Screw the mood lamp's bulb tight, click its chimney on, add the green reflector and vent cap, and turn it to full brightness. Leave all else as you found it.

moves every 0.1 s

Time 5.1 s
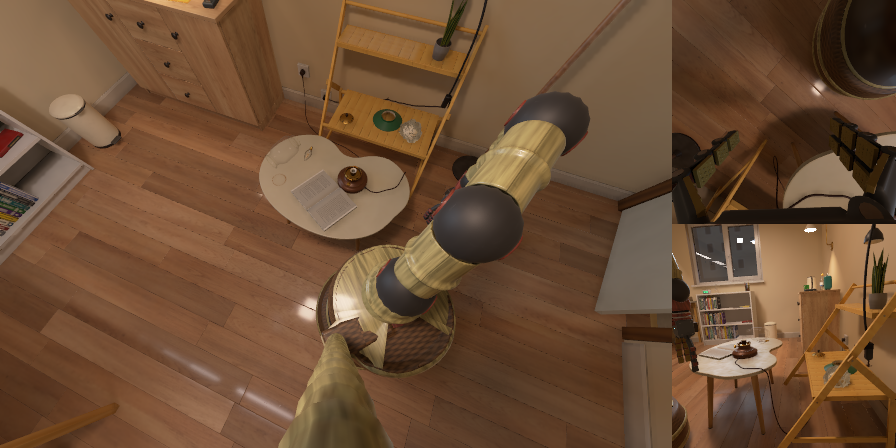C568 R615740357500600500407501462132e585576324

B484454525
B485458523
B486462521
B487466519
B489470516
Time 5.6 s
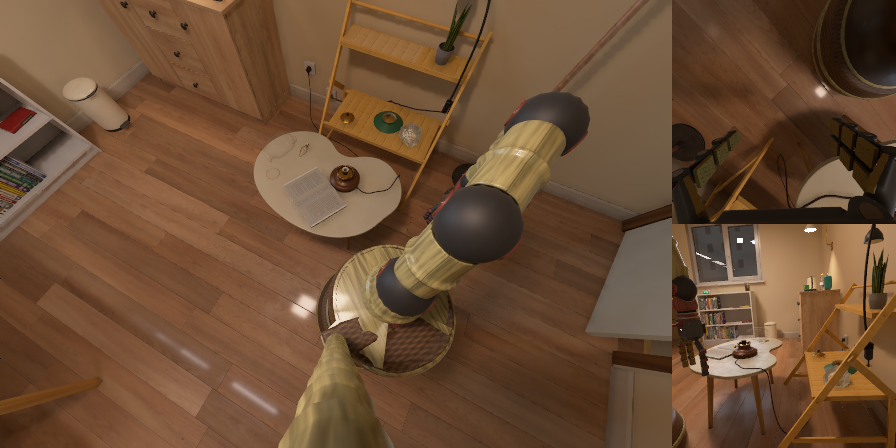C568 R615740357501600500407501462132e585576324

B491474514
B492479511
B494484509
B496489506
hold
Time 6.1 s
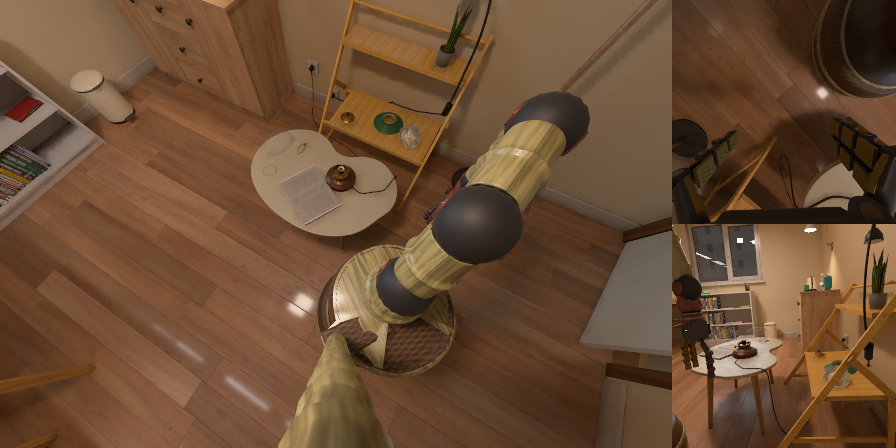C568 R614740357500600500407501462132e585576324

B500496502
B502491505
B504481510
B506472515
B508462520
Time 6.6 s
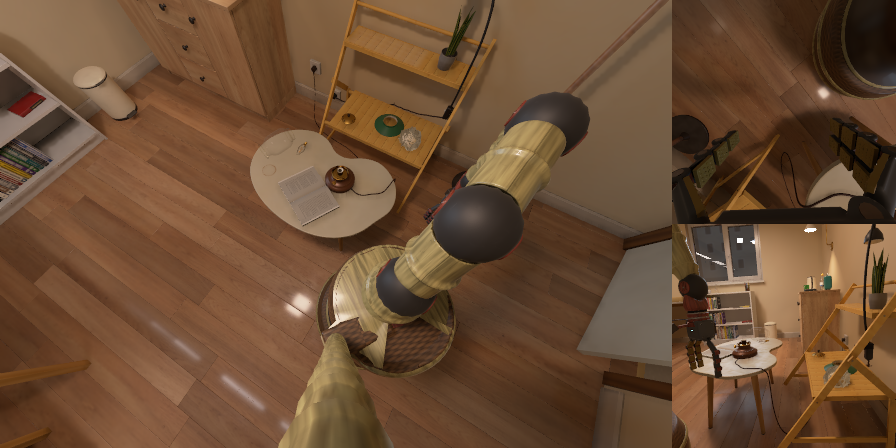C568 R616740357501600500407501462132e586576325

B511454525
B513446529
B514440532
B515435534
B516431536
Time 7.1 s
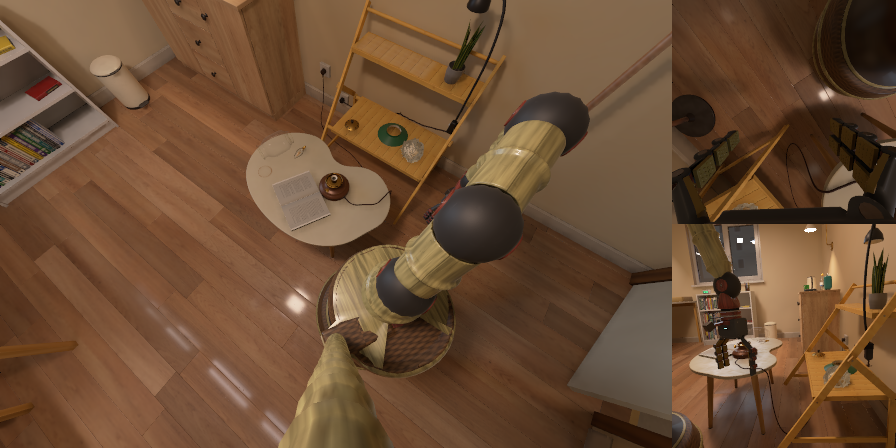C568 R615740357501600500407501462132e586576324

B517429538
B517428538
B517428538
B517430537
B516433535
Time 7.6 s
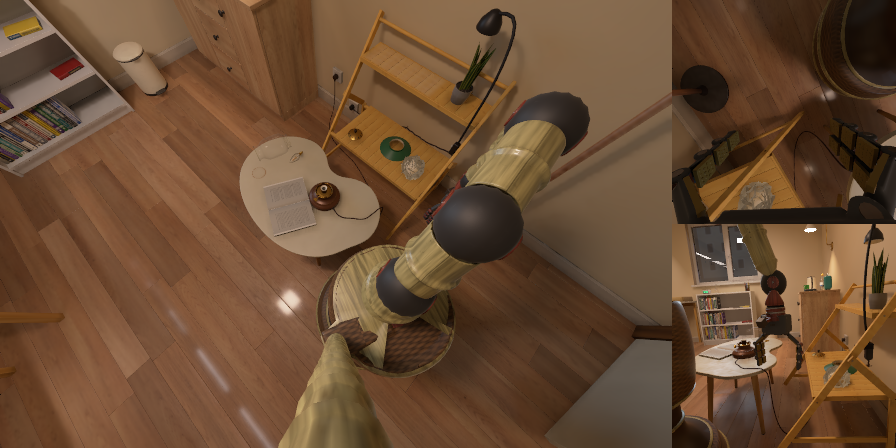C568 R615740357501600500407501462132e585576324

B515438532
B513444530
B511451526
B509459522
B507468517
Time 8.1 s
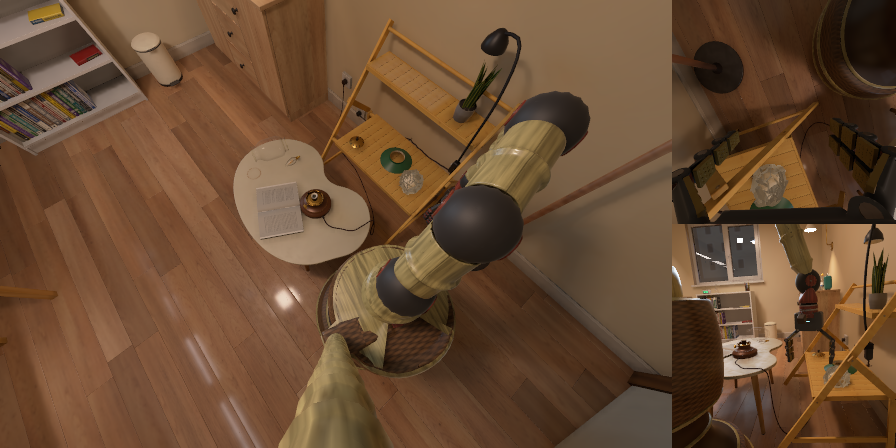C568 R614740357500600500407500462132e585576323

B505478512
B503488506
hold
hold
hold
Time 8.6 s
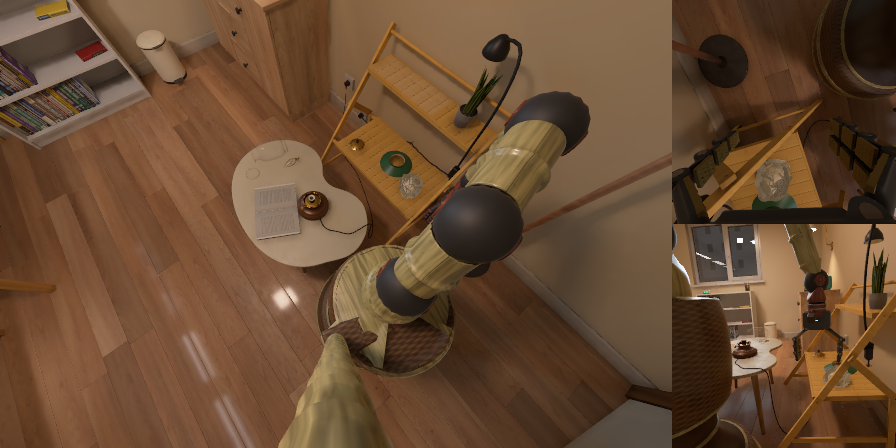C568 R615740357501600500407501462132e585576324

hold
R487498505500501500460
R472497511500502500460
R454497518500505499460
R444497523501508498500
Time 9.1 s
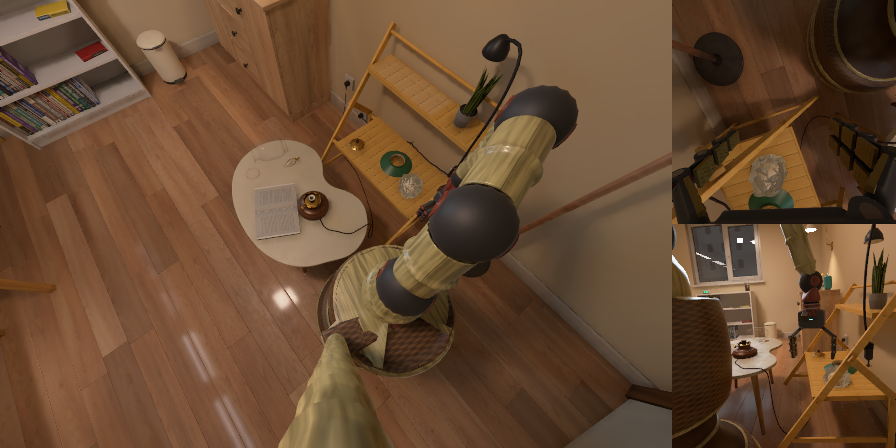C568 R605740361501600500406501466132e579575327

R437496526501511498500
R435496526502512499460
R435496527502513499460
R435497527502514499460
R435497527502514499460
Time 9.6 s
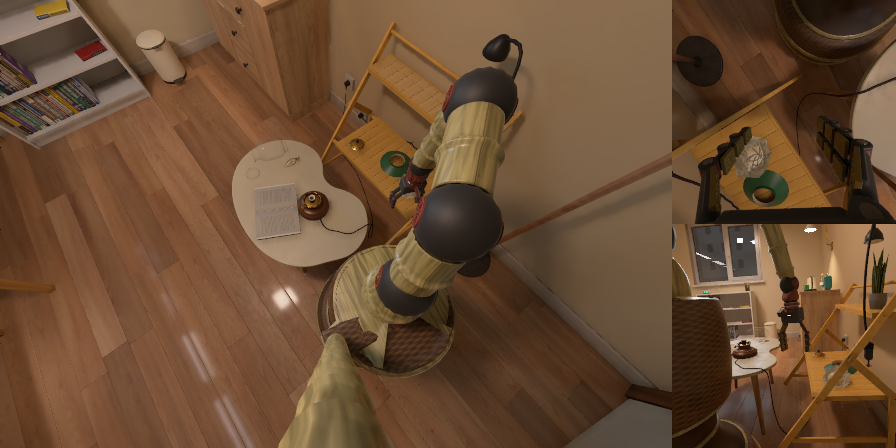C568 R573738375506600501401506487098e557573335

R435497527503515499460
R435497528504516499462
R435497527504516499500
R435497527504516499500
R435497528505516500500
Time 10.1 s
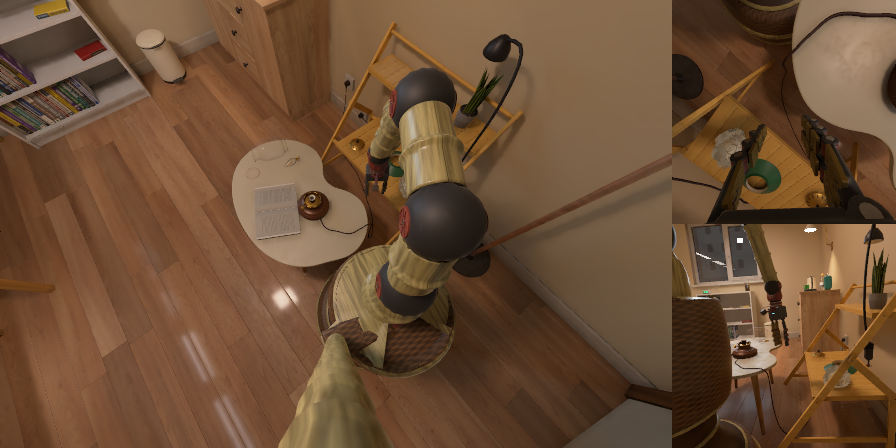C568 R541738389511599505402510515052e534576338

R435498528506517500500
R435498528506517500500
R434499529506516500500
R435499529507516501500
R435499529508515502500
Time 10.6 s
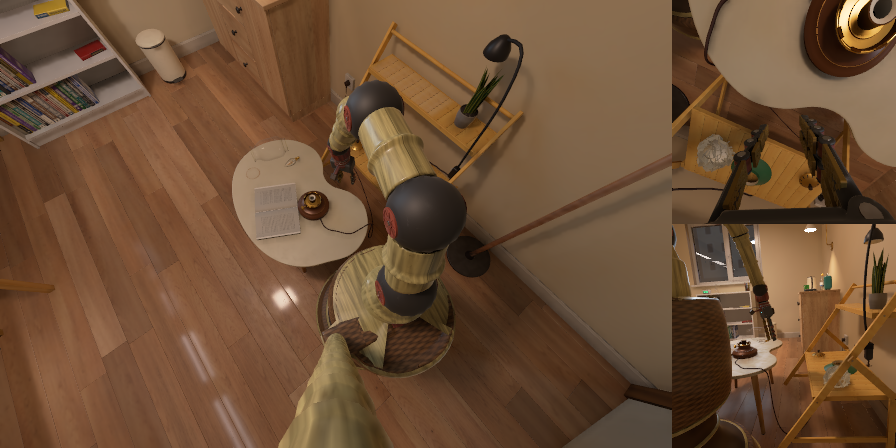C568 R508738404514598511410508543050e515583339

R436499528508515502500
R436500529507514502500
R436501529507514503500
R436501530508513504500
R437502529508512504500
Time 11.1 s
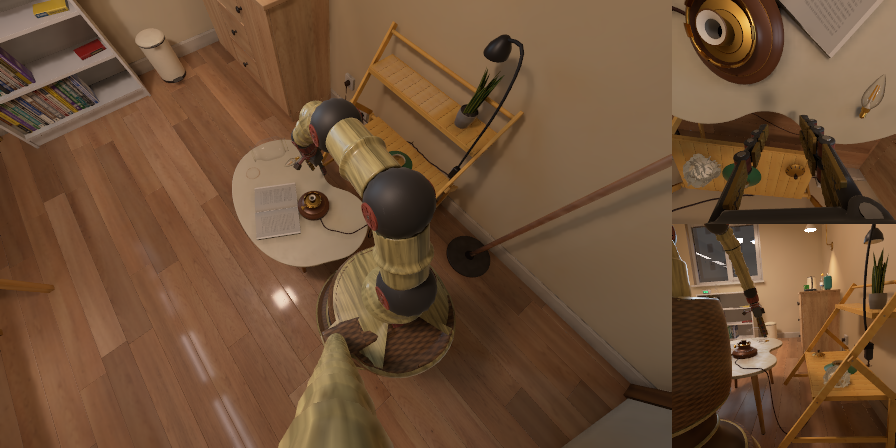C568 R475739419515597519424499565050e497595341

R437504530507511504500
R438506530507511504500
R441509530506510504500
R448511528505508504500
R463513522504504503500
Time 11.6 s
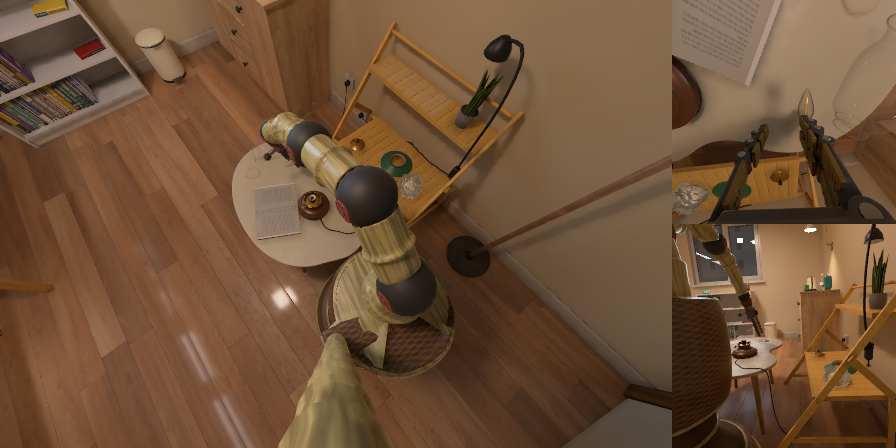C568 R445743434515596526438489578050e482614346

R479514515
R492508508
R499502503501500501500
hold
hold
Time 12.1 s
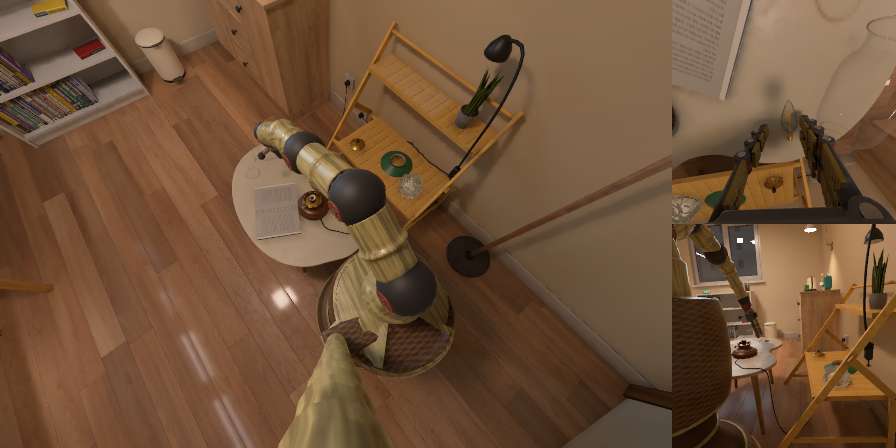C568 R439747438514595527439486578050e479622347

R501498500
hold
R501497500
R502496500
R502496500
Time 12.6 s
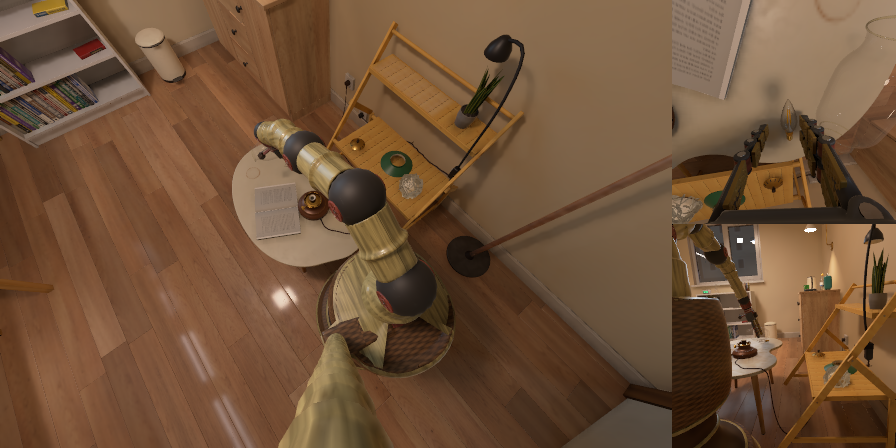C568 R439747438514595528439486578050e479622347

hold
hold
hold
hold
hold
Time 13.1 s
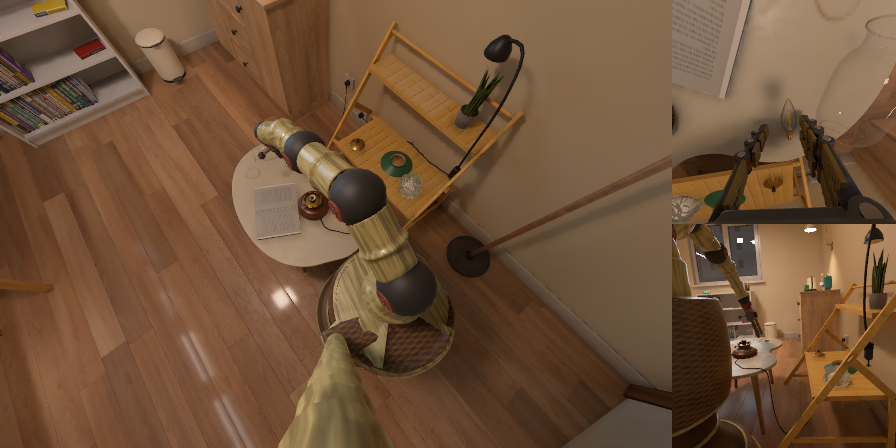C568 R439747438514595527439486578050e479622347

hold
hold
hold
hold
R500506504
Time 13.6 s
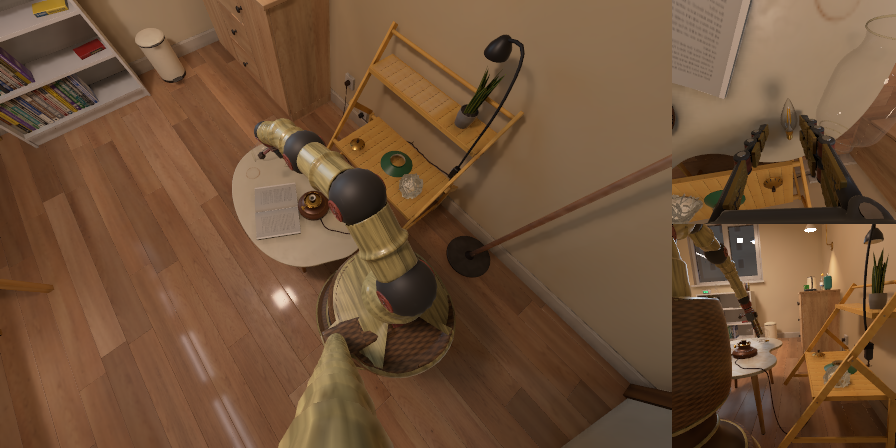C568 R439747438514595527439486578050e479622347

R500514509
R502523512
R502525512500499501478
R503522508
R503516505
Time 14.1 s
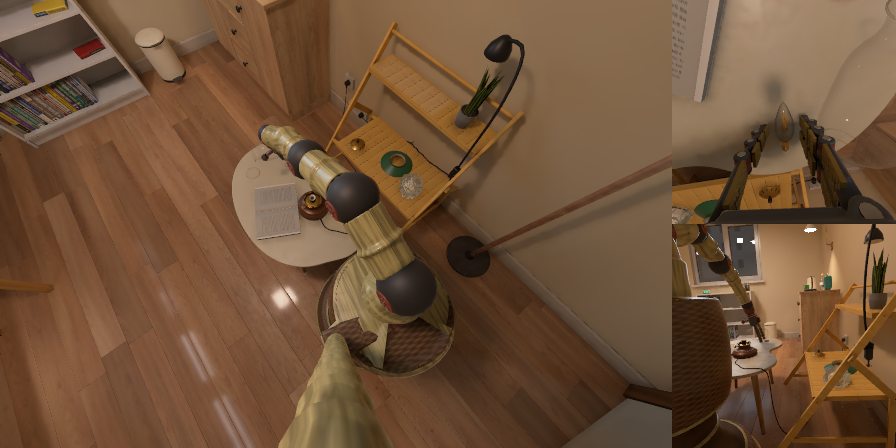C568 R440758443513595527439487578050e479635350

R502507502
hold
hold
hold
hold
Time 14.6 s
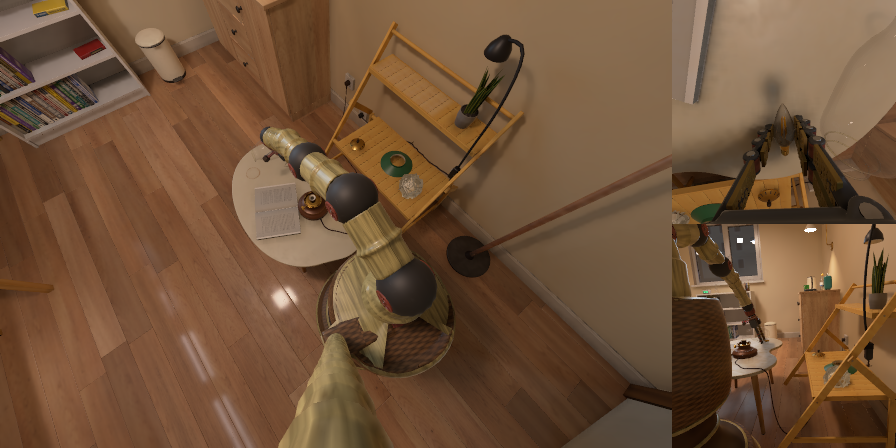C568 R440760444513595527439486578033e479637351

R501499500500500500494
hold
hold
R502486496500499500500
R504473492499497498500
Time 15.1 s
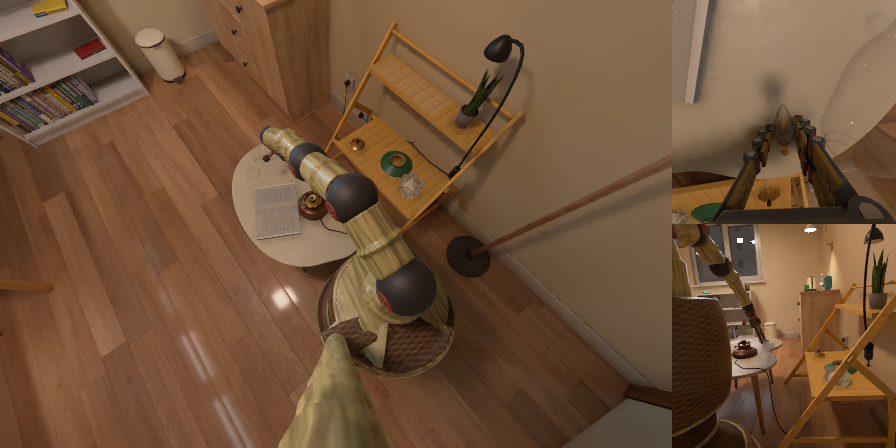C568 R440759443513595527438487578033e480636351

R508461485495487491500
R512462477489476483500e493480495
R513468473486469479500
R513473472485468478500
R514478471484469478500
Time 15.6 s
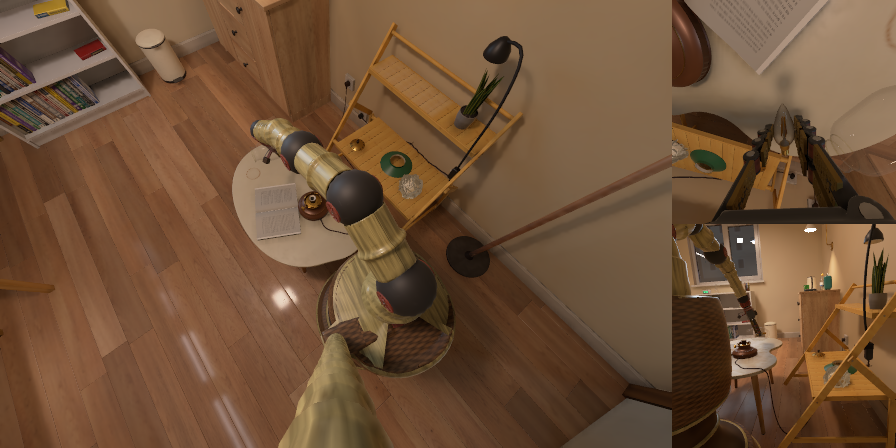C568 R445744433529594520413516547033e477622347

R514478472483469478500
R513479473482469478500
R514482473481470478500
R513484473481471478500
R514485474480471478500
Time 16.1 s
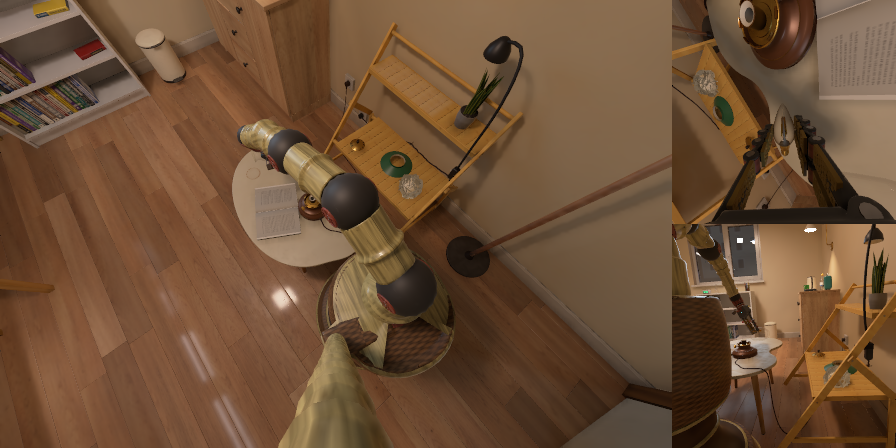C568 R452736420553584515417555488033e470617343

R513485474479472478500
R513484474478473478500
R513485473477473478500
R514486473477474477500
R514486473477475476500
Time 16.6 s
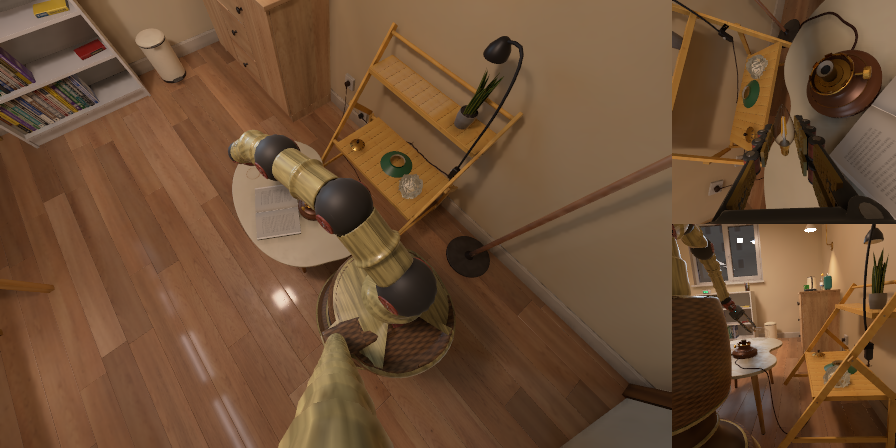C568 R458729407574565517460563433033e464616338

R514487472476476476500
R514486471475478476500
R514486470475479475500
R516487468475480474500
R516490466476481474500
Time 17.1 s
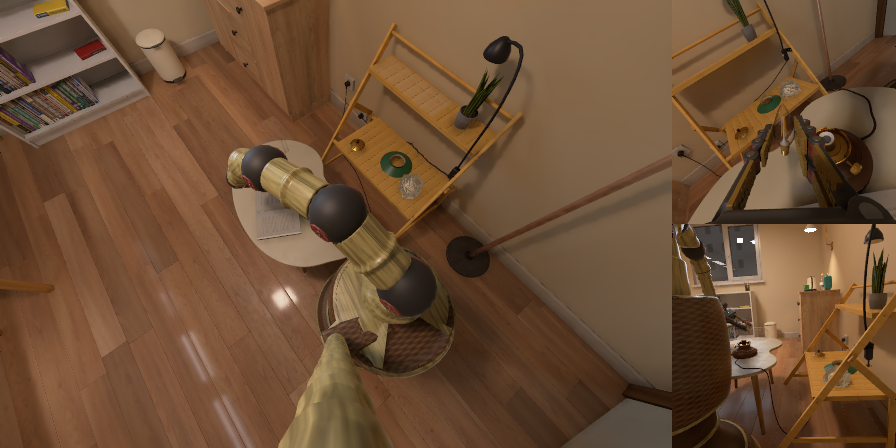C568 R465723392588540527515532406033e457616330

R517493465478484476500
R516498466482488479500
R513507474489493487500
R508514483
R504510493
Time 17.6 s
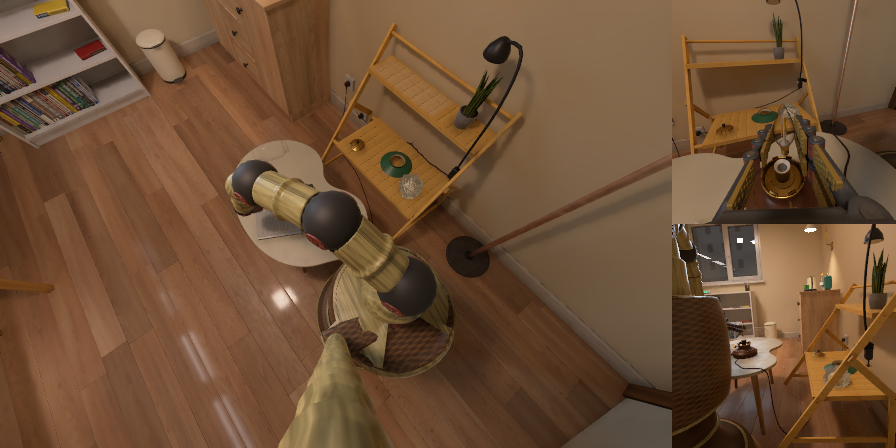C568 R471725379591521537537500407033e452620323

hold
hold
R501498499
hold
hold
